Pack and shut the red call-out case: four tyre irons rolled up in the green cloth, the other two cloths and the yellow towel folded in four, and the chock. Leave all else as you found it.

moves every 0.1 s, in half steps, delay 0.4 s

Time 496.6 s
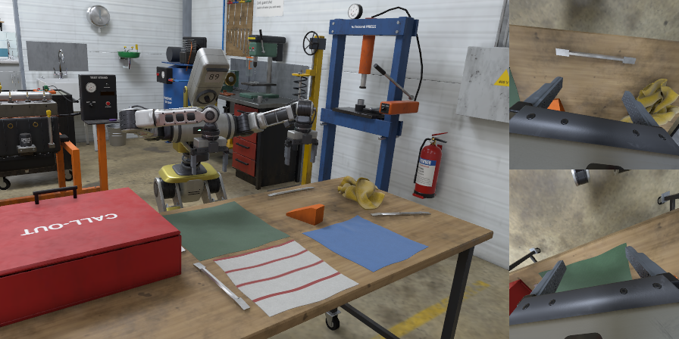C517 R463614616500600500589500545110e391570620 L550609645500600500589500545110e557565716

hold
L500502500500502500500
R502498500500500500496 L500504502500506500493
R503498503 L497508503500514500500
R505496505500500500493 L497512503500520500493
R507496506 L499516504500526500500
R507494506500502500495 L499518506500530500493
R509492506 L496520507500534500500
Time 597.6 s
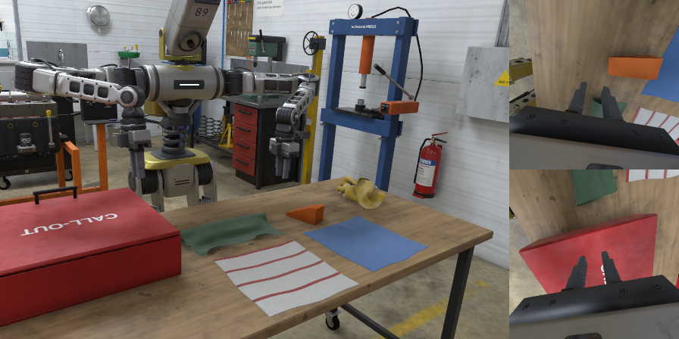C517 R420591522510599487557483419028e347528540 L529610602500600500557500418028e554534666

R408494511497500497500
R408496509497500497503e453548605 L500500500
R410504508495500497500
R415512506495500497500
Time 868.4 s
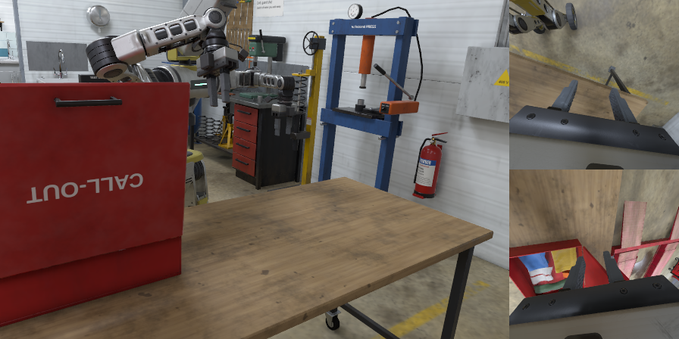C517 R477532513511590459569463438034e405508520 L534590691500600500573500568059e498536753

R467460424488512518500e507484508
R466476417493510523500
R467486415495508523496
R465492415495506523500
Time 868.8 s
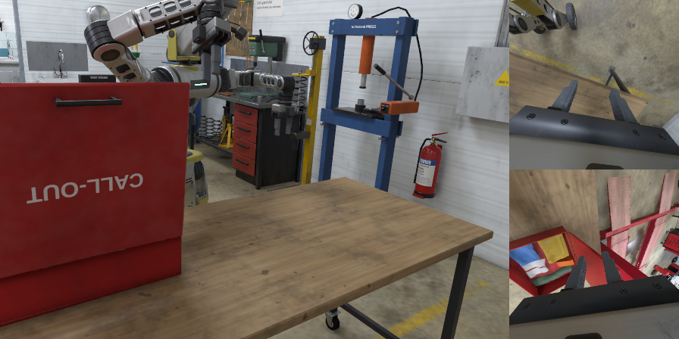C517 R471516502504583444557452434030e404500524 L534590691500600500573500568059e498536753

R465492413493506523495
R467492413493508523500
R467494415495508523500
R463498423497506522500
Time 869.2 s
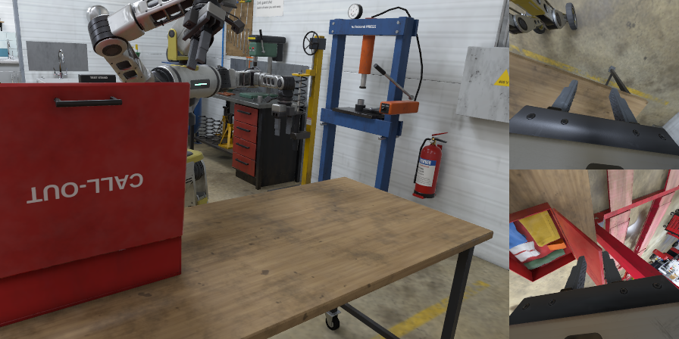C517 R464511484487580441560459431026e406498524 L534590691500600500573500568059e498536753

R462504431498506520500
R460512440503506515500
R459516450508508512500
R456520458510508510500
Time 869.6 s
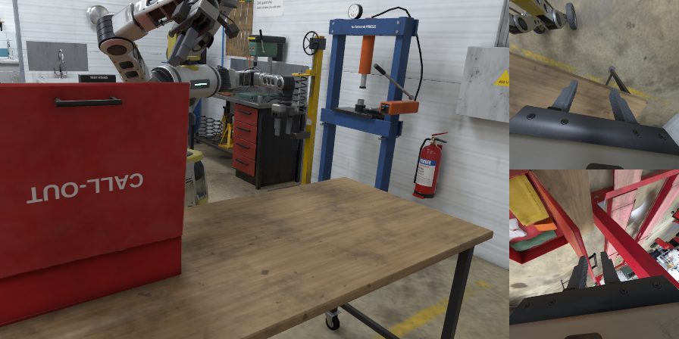C517 R457509468472575440562466429025e410498524 L534590691500600500573500568059e498536753

R455524462510508508500
R455526464510508508500
R458522467510508508500
R469516475509506506500
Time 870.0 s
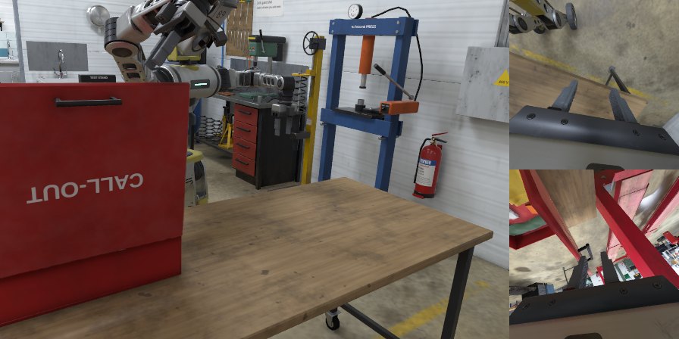C517 R448511455460572444562476425025e415499524 L534590691500600500573500568059e498536753

R479510483505504503500
R490506492502502502500
R497502497
hold
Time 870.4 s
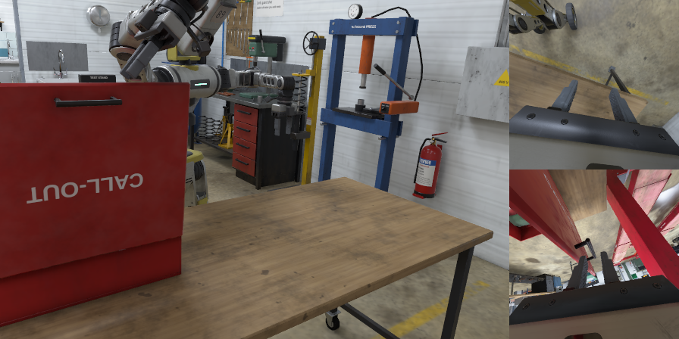C517 R438516447452574453558487420025e419501523 L534590691500600500573500568059e498536753

hold
R500500500
R498502500
R495506495502500498500
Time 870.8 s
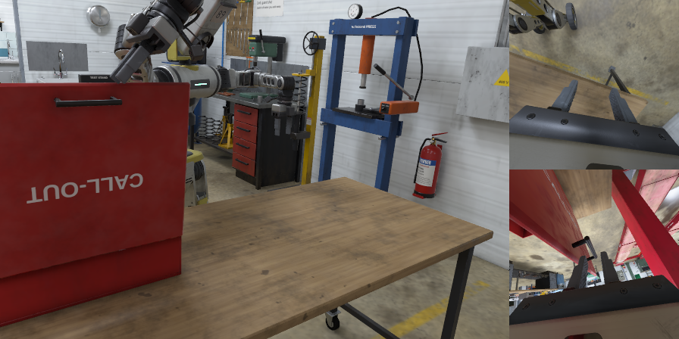C517 R435518444449574455557490418025e422502523 L534590691500600500573500568059e498536753

R490512492505500495500
R486518489508498493500
R482522488509498494500
R480524488512498492500
R482522488510500492500
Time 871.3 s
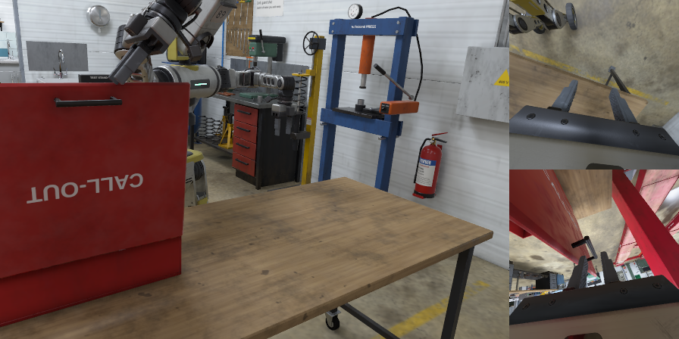C517 R434519443451575457557490418025e422503522 L534590691500600500573500568059e498536753

R484522488507500495500
R486522489505500497500
R490522492
R490522492
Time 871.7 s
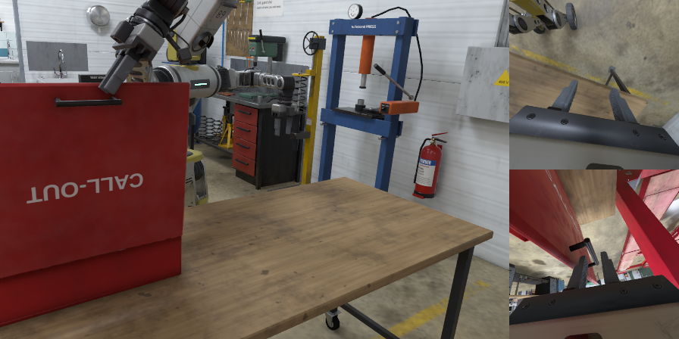C517 R430524441455581462557493418025e423505522 L534590691500600500573500568059e498536753

R490522492
R491522492
R491522494
R493518494
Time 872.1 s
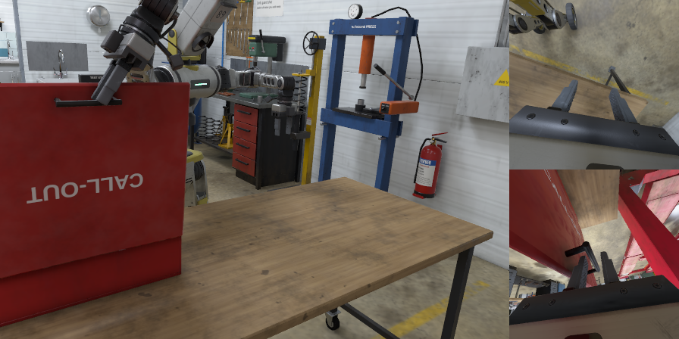C517 R428528439457583464557494418025e424507521 L534590691500600500573500568059e498536753

R495510497
hold
hold
hold
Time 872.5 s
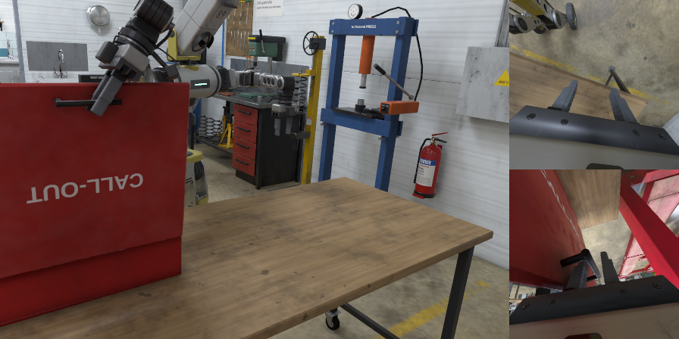C517 R425534437457583464557494418025e419509519 L534590691500600500573500568059e498536753

R500502498500500500489
hold
hold
hold
hold
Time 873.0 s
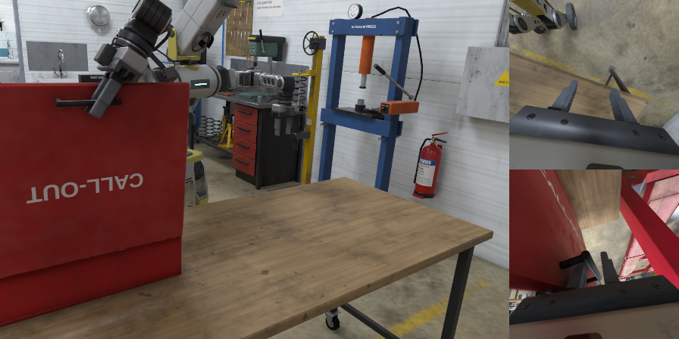C517 R425534438457583465557495418025e420509519 L534590691500600500573500568059e498536753

hold
R498500498498498500500
R496500501499498496500
R491498506500500492500
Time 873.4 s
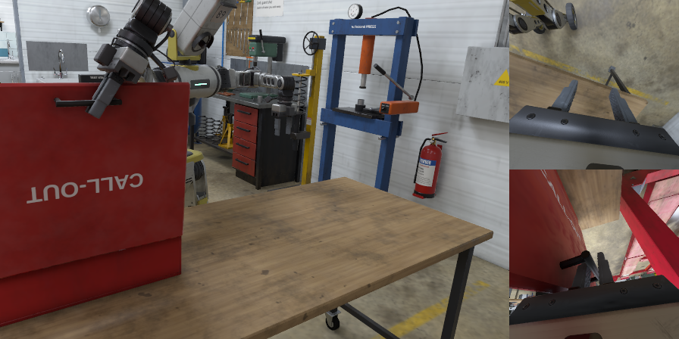C517 R425534438457583465557495418014e420509519 L534590691500600500573500568059e498536753

R487498512498500489500
R486496516499498487500
R484496519501498486500
R481496521502498482500
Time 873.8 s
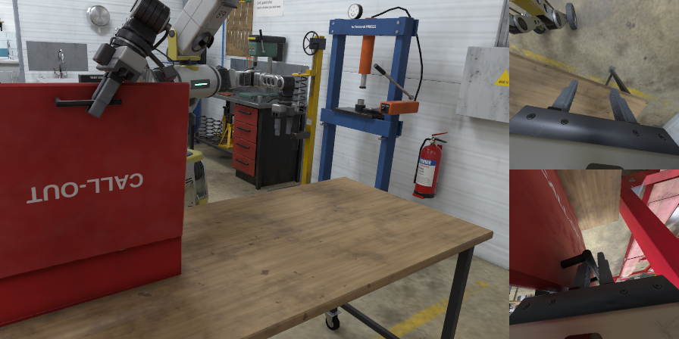C517 R425534438459584465557494418014e418509519 L534590691500600500573500568059e498536753

R480498524500498480500
R478498526500498480500
R478498526502498480500
R479498524504498482500
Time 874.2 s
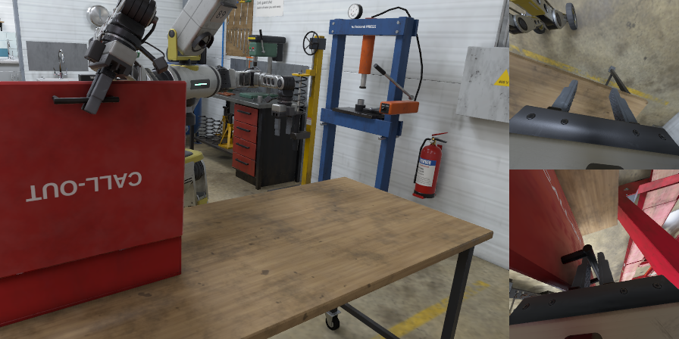C517 R422533441468587464557488419014e406510519 L534590691500600500573500568059e498536753

R479500524504496482500
R480500524504496482500
R483500521503498486500
R487500514502498490500
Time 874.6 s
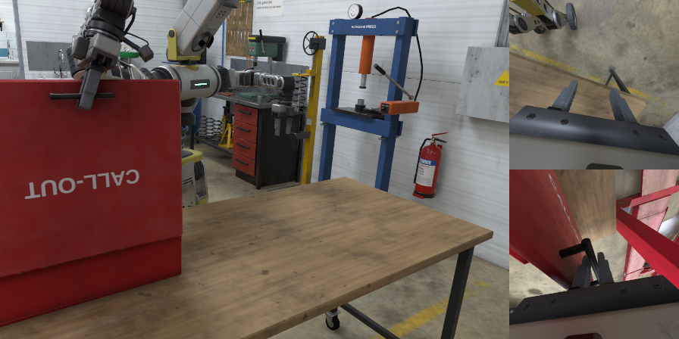C517 R417532448484592464556479420014e390516520 L534590691500600500573500568059e498536753

R492500509503498495500
hold
R498500502
R498500500500500500500
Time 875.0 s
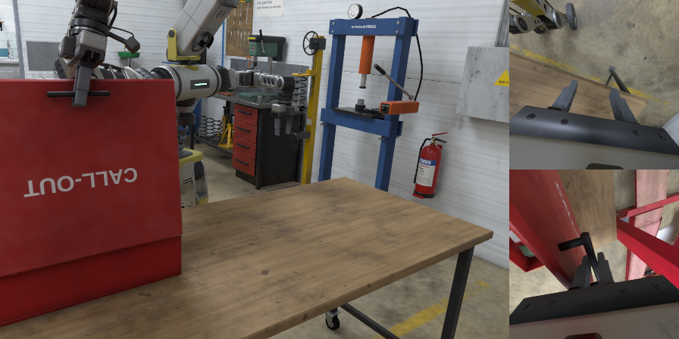C517 R413532452494594465555474421014e385521521 L534590691500600500573500568059e498536753

hold
hold
R502502500
R504500501 L500500498 B500500498
R506500499 L501500496 B500500496
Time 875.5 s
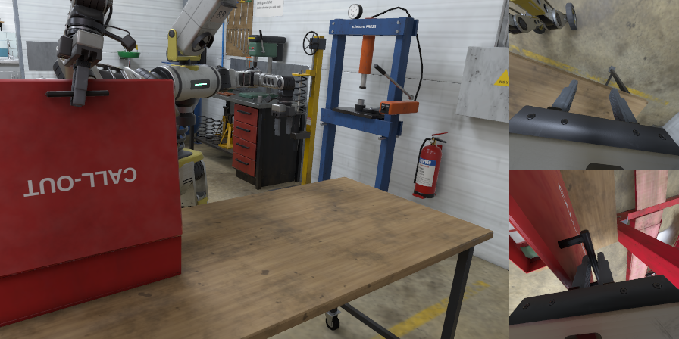C517 R412532452496594466556474421014e384523521 L534590691500600500573500568059e498536753

R506500499 L503500495500502500500 B500500494
R508500500500498500500 L503500495 B500500493
R513500499 L501500494 B500500491
R519500498500496500500 L501500494500502500500 B500500489
R523500499 L501500494 B500500488
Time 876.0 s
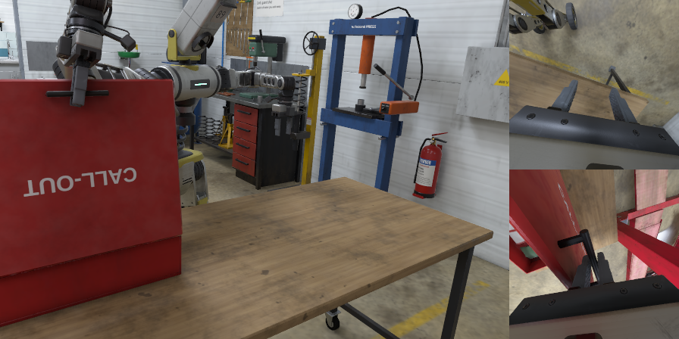C517 R412532452495594466555474420014e383522521 L535590689500600500574500568059e500536752

R527500498500496500500 L501500494 B500500486
R531500496500496498500 L501500494500502500500 B500500485
R533500497500494500500 L503500495 B500500483
R537500498500494500500 L503500495 B500500482
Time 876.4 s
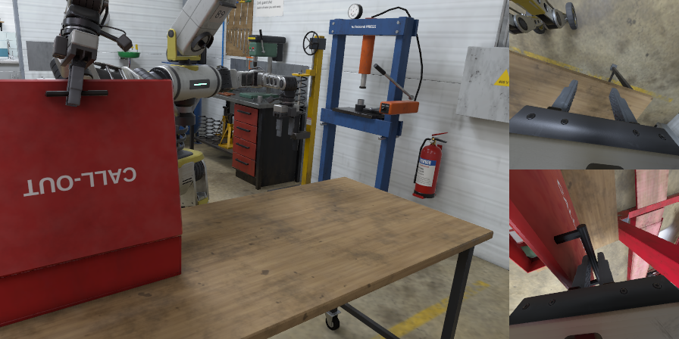C517 R410532453495594466554474420014e381521522 L536590685500600500577500564059e504536749

R542500497500494500500 L501500494 B500500480
R546500495500492500500 L501500496500502500500 B500500480
R550500496500492500500 L501500496 B500500479
R552500495498492500500 L501500496 B500500478
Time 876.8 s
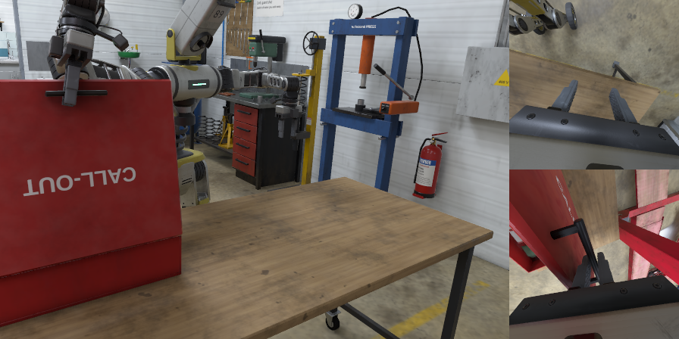C517 R407532453495594467553474419014e378518524 L539590679500600500580500560059e511535744

R554500495498492500500 L501500496 B500500477
R556500496500492498500 B500500476
R559500494500492498500 L500500498 B500500476
R560500494500490500500 L500500498 B500500476
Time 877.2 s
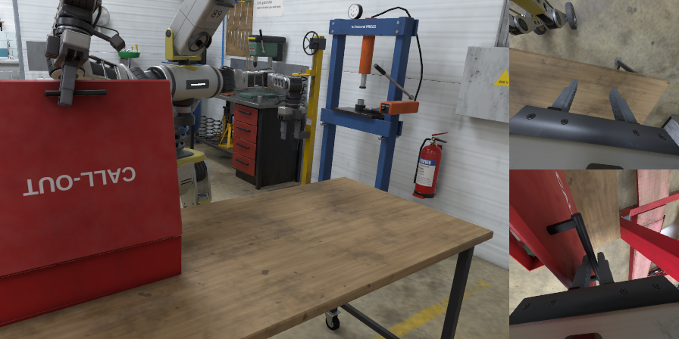C517 R406532453494594467553474419014e375514526 L541590670500600500584500554059e518535738

R562500495500490500500 L500500498500502500500 B500500476
R562498495500490500500 B500500476
R563498493500490500500 B500500476
R563500493500490500500 B500500476
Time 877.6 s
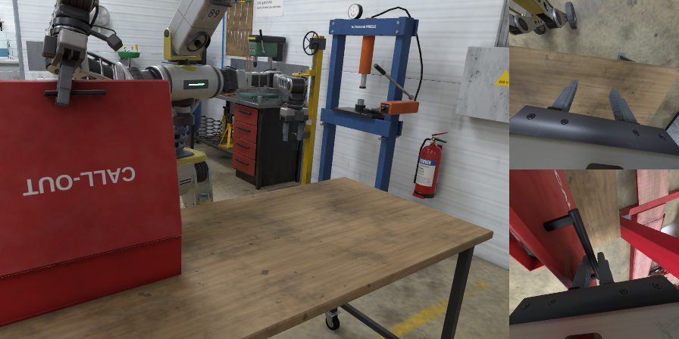C517 R405532453495594466552474419014e374511528 L543590661500600500588500547059e525535730

R560500494500492500500 L500500502 B500500477
R560500494500492500500 B500500478
R560500494500490500500 L500500502 B500500478
R560500494500490500500 L500500502500498500500 B500500479
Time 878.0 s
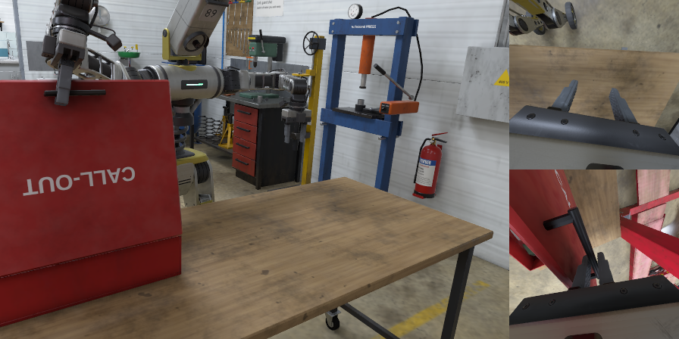C517 R404532453495594467552474419014e374509529 L544590654500600500591500541059e530535725

R557500494500492500500 L500500502 B500500480
R554500495500492500500 L501500504 B500500481
R552500495498492500500 L501500504 B500500482
R550500494498492500500 L499500504 B500500484
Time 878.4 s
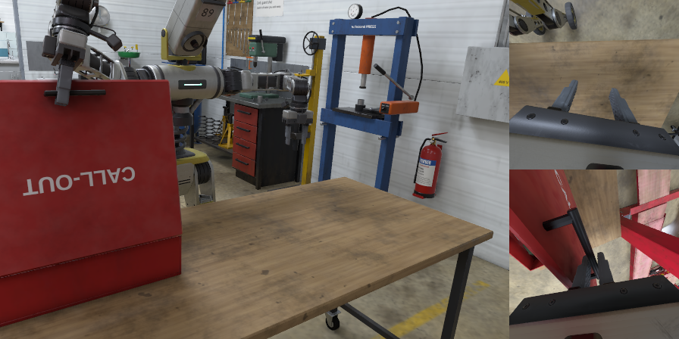C517 R404532453494594467552474419014e376507531 L544590646500600500594500535059e535535718

R546500495500494500500 L499500506500498500500 B500500486
R546500495500494500500 L501500506 B500500487
R542498497500494500500 L501500504 B500500488
R535500497500494500500 L501500504 B500500490
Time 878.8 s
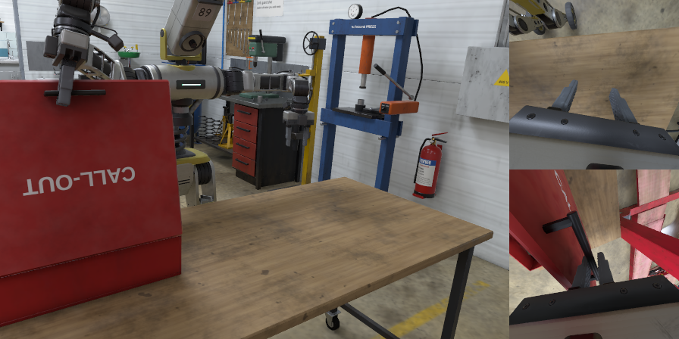C517 R405532453494594466552474419014e378506532 L544590640500600500595500530059e539535712

R531500498500494500500 L501500506500498500500 B500500492
R527500498 L500500508 B500500494
R523500497500498500500 L501502506500498500500 B500500495
R519500498500498500500 L501502506
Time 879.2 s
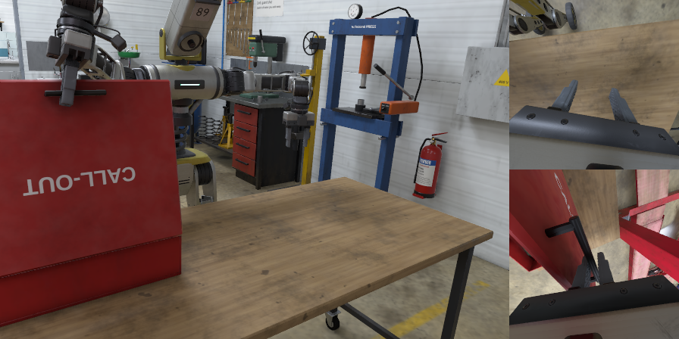C517 R407532453495594466553474419014e383505533 L544590636500600500596500526059e541535708

R515500499 L501500506500498500500
R513500499500498498500 L501500506
L501500504
R504500499
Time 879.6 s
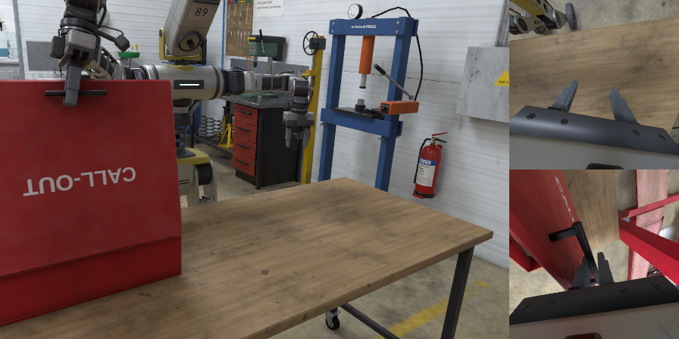C517 R409532453495594466554474420014e386505534 L544590635500600500597500526059e541536707

hold
hold
hold
R501500504498500500500
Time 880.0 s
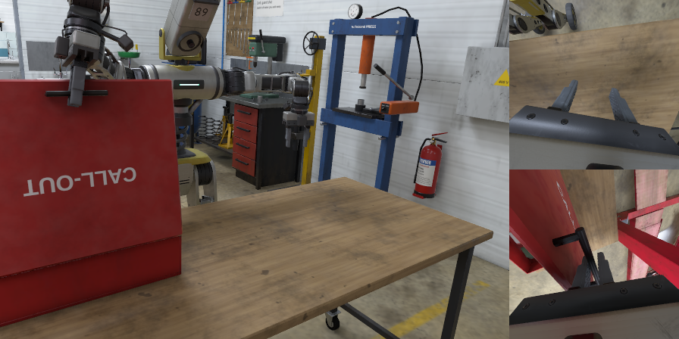C517 R411532452496594467555474420014e388506533 L544590636500600500596500527059e540536708

R500500510496498499500
R490500516493498496500
R482502525491500494500
R475504531488502498500
R470504537485504501500
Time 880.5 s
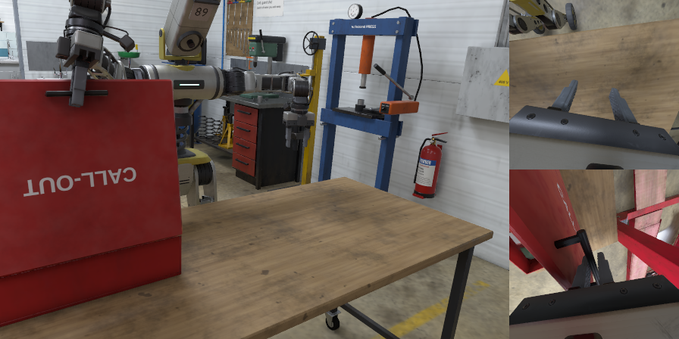C517 R412532453496594466555473421014e386506533 L544590636500600500596500527059e540536708

R468508544487502493500
R466512552489498483500
R463514558490494479500
R463518560490492478500
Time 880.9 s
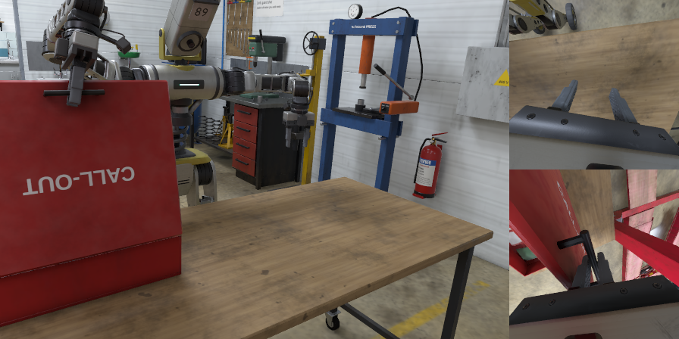C517 R407533460498590457554464423014e365507537 L544590636500600500596500527059e540536708

R463522560492492480500
R463526560494492482500
R465530558495492483500
R466534556499492485500
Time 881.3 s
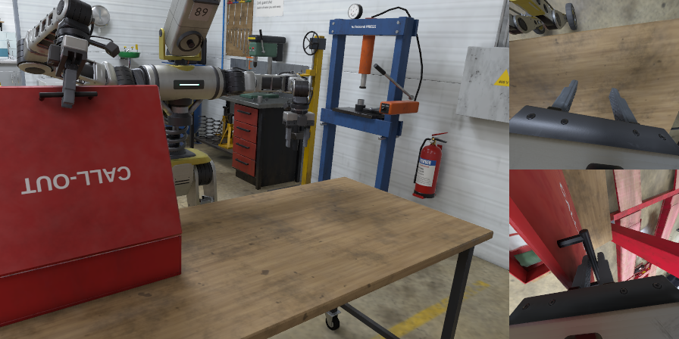C517 R400535470509586450550453428014e349514542 L544590636500600500596500527059e540536708

R466536556504492489500
R466540554508492491495
R464544552509494494500e474558546
R464546552509494496497e480560545
